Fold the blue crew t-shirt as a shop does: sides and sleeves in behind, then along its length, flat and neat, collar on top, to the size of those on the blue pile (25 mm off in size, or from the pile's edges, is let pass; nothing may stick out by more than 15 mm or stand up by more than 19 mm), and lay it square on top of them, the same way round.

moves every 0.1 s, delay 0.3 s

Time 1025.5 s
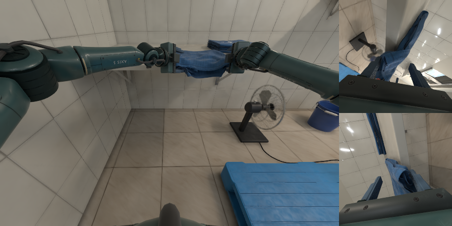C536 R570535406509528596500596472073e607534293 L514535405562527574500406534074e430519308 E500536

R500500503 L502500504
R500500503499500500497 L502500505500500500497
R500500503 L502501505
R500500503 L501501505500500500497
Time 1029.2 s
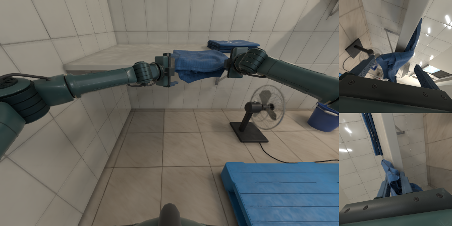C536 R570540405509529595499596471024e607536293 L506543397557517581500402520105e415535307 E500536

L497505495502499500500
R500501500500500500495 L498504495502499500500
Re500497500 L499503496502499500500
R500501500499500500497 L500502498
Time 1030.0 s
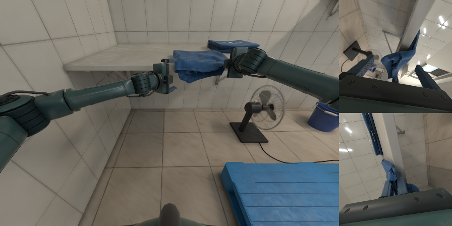C536 R570540406509529595499596471010e608536293 L505546393555513583500401515110e412543306 E500536

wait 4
L502500502
L504501505501501500500
L505501506
L506500507501501500500
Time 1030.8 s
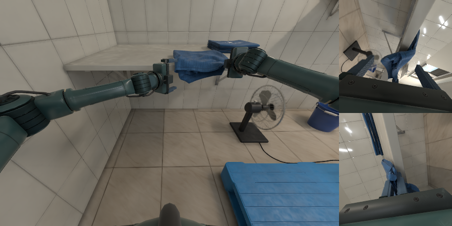C536 R570540406509529595500596471009e608536293 L505546393555513583500401515110e413543307 E500536

L507500508501501500500
L507501508501501500500e508508502
L507501509502501500500e510510503
L507500510502501500500e511509503
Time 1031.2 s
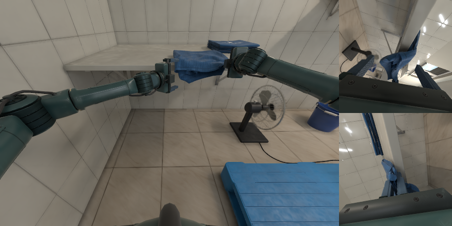C536 R570540406509529595500596471009e608536293 L508546397556511582500401514110e416543308 E500536

L508499510502501500500
L508500510
L508501510501501500500
L508500510502501500500e514507503
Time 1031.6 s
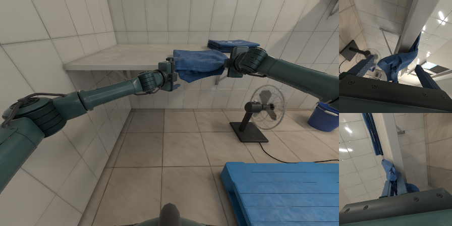C536 R570539406509529595500596471009e607536293 L511546401558509581501401511110e421547309 E500536

L508500510
L508500509502501499500
L507499509
L506501509501500500500e513504502
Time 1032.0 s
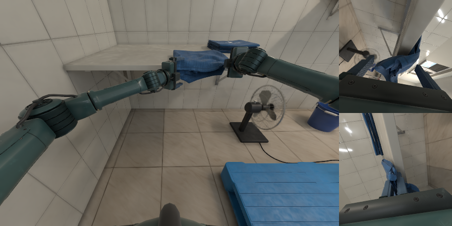C536 R570540406509529595500596471009e607536293 L514546405559508581501400509110e427548311 E500536

L506499508e513503502
L506500507501500500500
L506499506
L504501506501500500500
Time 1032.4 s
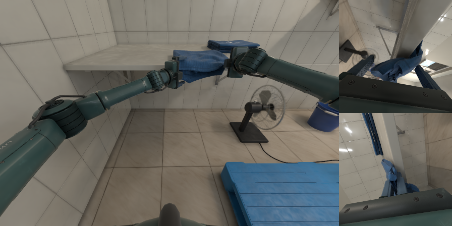C536 R570539406509529595500596471009e607536293 L517546409559506580500400507110e432549311 E500536

hold
L500500501
hold
hold
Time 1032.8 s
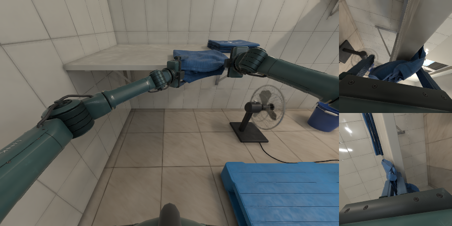C536 R570539406509529595500596471009e607536293 L519545411559504580500400505110e436549312 E500536

L500499500e500504499
L500497499
L500497498499500500500
L500496498
L500496498499500500500
